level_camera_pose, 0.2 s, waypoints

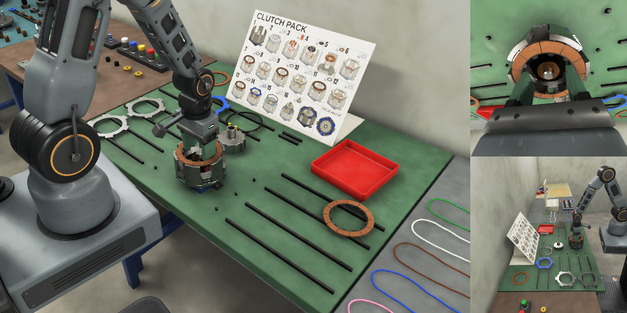R -94 608 805, 0 100 1, -74 0 67, 56. Base. Camera 703, 0 62 78, 100 1 0
R477652451500600501426500567056 B500500500

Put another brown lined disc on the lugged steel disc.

R477655451500600501426500567062
